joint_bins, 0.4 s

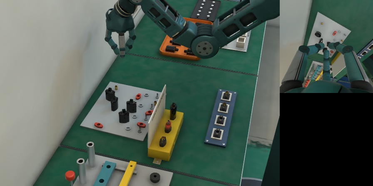R joints -55 40 94 -9 -95 -170, 396 421 203, -1 -1 -100, -76 -65 1, 14, tips 0 -15 153, 13 8 152, -13 8 152. Torso joints 684. Base. Camera -737 895 979, 71 -34 -62, -43 -90 0

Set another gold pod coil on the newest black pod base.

140 125 76 134 183 127 24 128 128 128 128 128 128 128 128 128 128 128 128 128
